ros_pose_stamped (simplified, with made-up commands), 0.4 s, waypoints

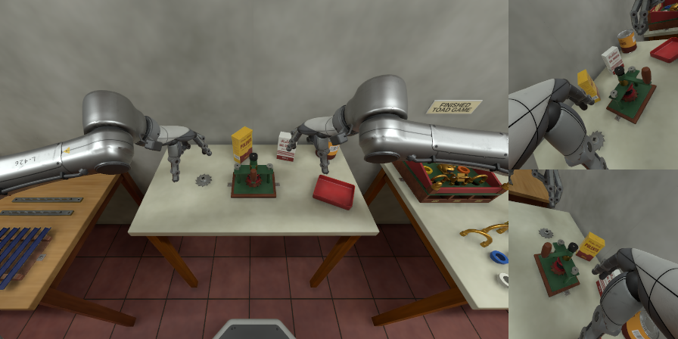R 542 -147 966, 0 0 -100, 82 58 0, 104, tips 9 -10 133, 26 112 135, 7 113 135, -11 43 71. L 536 175 948, -3 -11 -99, -87 49 -3, 104, tips 9 10 133, 26 -112 135, 7 -113 135, -11 -44 72. Base. Head 0 46. Camera 136 0 1342, 69 0 -72, 0 -100 0
right_pose: {position: {x: 0.5420, y: -0.1472, z: 0.9665}, orientation: {x: 0.461, y: 0.888, z: 0.001, w: 0.002}}
right_gripper: {position: 0.1037}
right_thumb: {thumb_x: 0.0087, thumb_y: -0.0101, thumb_z: 0.1330}
right_index: {index_x: 0.0259, index_y: 0.1122, index_z: 0.1349}
right_middle: {middle_x: 0.0065, middle_y: 0.1127, middle_z: 0.1353}
right_ring: {ring_x: -0.0108, ring_y: 0.0431, ring_z: 0.0710}
left_pose: {position: {x: 0.5362, y: 0.1752, z: 0.9480}, orientation: {x: 0.504, y: -0.862, z: 0.039, w: 0.040}}
left_gripper: {position: 0.1037}
left_thumb: {thumb_x: 0.0087, thumb_y: 0.0101, thumb_z: 0.1330}
left_index: {index_x: 0.0258, index_y: -0.1124, index_z: 0.1349}
left_middle: {middle_x: 0.0065, middle_y: -0.1126, middle_z: 0.1353}
left_ring: {ring_x: -0.0107, ring_y: -0.0436, ring_z: 0.0715}
base: {forward: 0.0000, left: 0.0000, turn_left: 0.000}
head: {pan: -0.001, tilt: 0.801}

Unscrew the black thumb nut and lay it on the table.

right_pose: {position: {x: 0.5418, y: -0.1473, z: 0.9667}, orientation: {x: 0.461, y: 0.888, z: 0.001, w: 0.002}}
right_thumb: {thumb_x: 0.0088, thumb_y: -0.0099, thumb_z: 0.1331}
right_middle: {middle_x: 0.0065, middle_y: 0.1127, middle_z: 0.1354}
right_ring: {ring_x: -0.0108, ring_y: 0.0431, ring_z: 0.0709}
left_pose: {position: {x: 0.5408, y: 0.1430, z: 0.9676}, orientation: {x: 0.456, y: -0.890, z: 0.000, w: 0.001}}
left_thumb: {thumb_x: 0.0093, thumb_y: 0.0080, thumb_z: 0.1336}
left_index: {index_x: 0.0259, index_y: -0.1109, index_z: 0.1354}
left_middle: {middle_x: 0.0065, middle_y: -0.1116, middle_z: 0.1353}
left_ring: {ring_x: -0.0109, ring_y: -0.0437, ring_z: 0.0719}
base: {forward: 0.0001, left: -0.0002, turn_left: 0.000}
